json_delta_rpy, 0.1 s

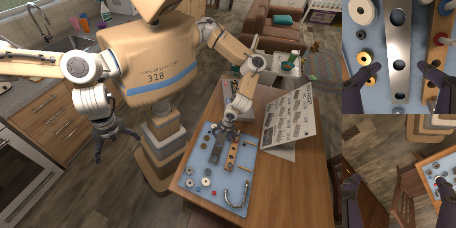R 297 -339 1163, 0 0 -100, 0 100 0, 126, tips 0 -74 146, 0 74 147. L 355 197 821, -1 1 -100, 86 51 0, 63, tips 0 40 146, 0 -39 146. Base. Camera 633 -340 1663, -55 36 -76, 57 82 -2

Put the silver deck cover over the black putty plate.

{"left": {"position": {"x": 2.1, "y": -3.4, "z": -2.2}}}
